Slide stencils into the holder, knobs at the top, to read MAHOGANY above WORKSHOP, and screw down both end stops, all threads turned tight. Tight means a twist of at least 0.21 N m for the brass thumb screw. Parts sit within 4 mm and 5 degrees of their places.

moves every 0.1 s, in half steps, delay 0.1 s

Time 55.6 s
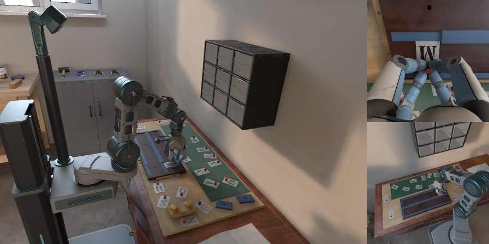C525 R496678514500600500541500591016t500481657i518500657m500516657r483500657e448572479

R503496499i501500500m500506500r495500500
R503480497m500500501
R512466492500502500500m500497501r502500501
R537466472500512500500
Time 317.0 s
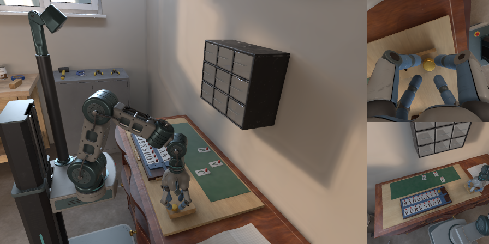C525 R498672433500600500425500566042t500469658i531500657m500531657r470500657e434574438

R497520501
R499512502
hold
hold
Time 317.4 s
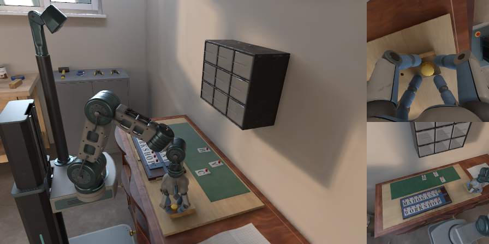C525 R497676433500600500425500566042t500469658i531500657m500531657r470500657e435575438

Rt500506500i496500500m500495500r505500500
hold
Rt500506500i496500500
Rt500506500i496500500m500495500r505500500
Rt500506500i496500500m500495500r505500500
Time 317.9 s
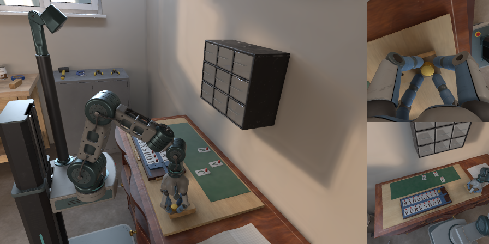C525 R497676433500600500425500566032t500475658i527500657m500526657r474500657e435575438

Rt500506499i496500500m500495500
Rt500506499i496500500m500495500r505500500
Rt500501499i496500500m500499500r505500500
Ri496500500m500500499r499500500
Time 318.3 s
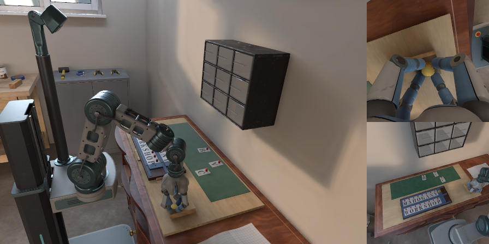C525 R497676433500600500425500566023t500480658i523500657m500522658r478500658e435575438

Ri495500500m500500499r499500499
Rt500505498i496500498m500493497r507500497
R500500500t500509497i492500496m500488496r513500495
Ri491500495m500487495r514500495
Rt500508497r512500495
hold
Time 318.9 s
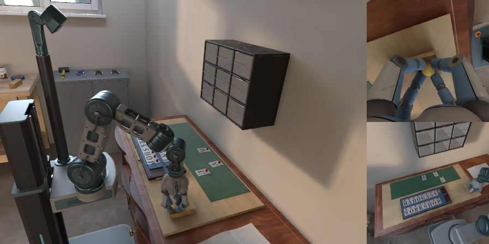C525 R497676433500600500425500566021t500481658i520500657m500521657r480500658e435575438

hold
R500482500
R498464504500498500500
R492452520500494500500
R483454541500490500500
